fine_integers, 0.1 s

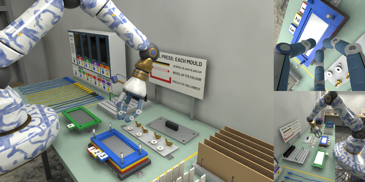R 424 -136 116, -50 -4 -87, 86 7 -50, 16, tips 0 -16 146, 14 8 146, -13 8 146. Base. Camera 96 -732 473, 51 78 -35, 83 -55 -2
42401,-13559,11617,-18501,-20175,5432,1556,0,-1569,14619,1394,769,14603,-1345,817,14643,0,0,0

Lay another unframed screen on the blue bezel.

42764,-13096,11581,-18531,-20221,5324,1525,0,-1552,14613,1409,767,14599,-1315,830,14657,-9,-2,0
